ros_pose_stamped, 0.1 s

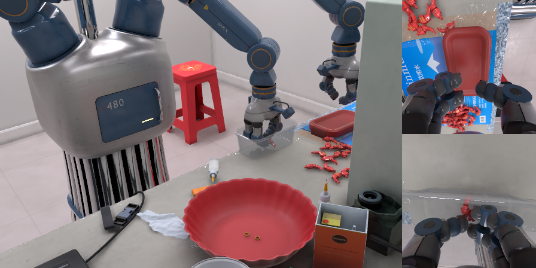R 437 239 28, 0 0 -100, 2 -100 0, 0, tips 0 -12 107, 16 12 112, -15 8 110. L 490 472 90, 1 0 -100, -100 -1 -1, 16, tips 0 20 108, 15 -19 110, -15 -18 109. Camera 1147 -444 519, -74 51 -43, 59 80 -7
right_pose: {position: {x: 0.4368, y: 0.2391, z: 0.0277}, orientation: {x: -1.000, y: -0.009, z: 0.001, w: 0.000}}
right_gripper: {position: 0.0000}
right_thumb: {thumb_x: 0.0000, thumb_y: -0.0120, thumb_z: 0.1071}
right_index: {index_x: 0.0160, index_y: 0.0119, index_z: 0.1117}
right_middle: {middle_x: -0.0149, middle_y: 0.0083, middle_z: 0.1098}
left_pose: {position: {x: 0.4898, y: 0.4719, z: 0.0897}, orientation: {x: -0.712, y: 0.703, z: -0.002, w: 0.002}}
left_gripper: {position: 0.0161}
left_thumb: {thumb_x: 0.0000, thumb_y: 0.0203, thumb_z: 0.1080}
left_index: {index_x: 0.0153, index_y: -0.0187, index_z: 0.1099}
left_middle: {middle_x: -0.0154, middle_y: -0.0181, middle_z: 0.1092}

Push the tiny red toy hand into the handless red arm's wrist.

right_pose: {position: {x: 0.4359, y: 0.2398, z: 0.0333}, orientation: {x: -1.000, y: -0.009, z: 0.001, w: 0.000}}
right_thumb: {thumb_x: 0.0000, thumb_y: -0.0101, thumb_z: 0.1064}
right_index: {index_x: 0.0146, index_y: 0.0082, index_z: 0.1094}
right_middle: {middle_x: -0.0149, middle_y: 0.0080, middle_z: 0.1096}
left_pose: {position: {x: 0.4898, y: 0.4719, z: 0.0896}, orientation: {x: -0.711, y: 0.703, z: -0.002, w: 0.002}}
left_gripper: {position: 0.0160}
left_thumb: {thumb_x: 0.0000, thumb_y: 0.0204, thumb_z: 0.1085}
left_index: {index_x: 0.0153, index_y: -0.0187, index_z: 0.1100}
left_middle: {middle_x: -0.0154, middle_y: -0.0179, middle_z: 0.1093}
